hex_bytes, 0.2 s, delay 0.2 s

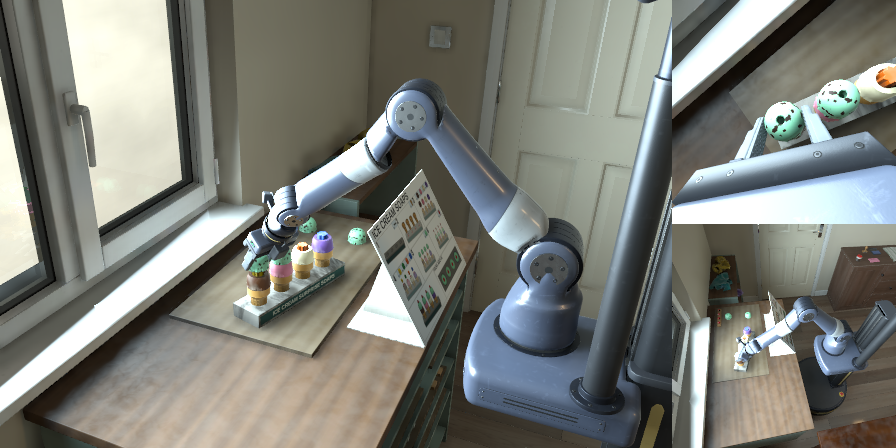R -167 739 1315, -39 82 42, 74 0 68, 51. Base. Camera 900, 1 44 90, 100 -2 0

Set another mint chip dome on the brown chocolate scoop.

7DF7F983280080080092A800800800
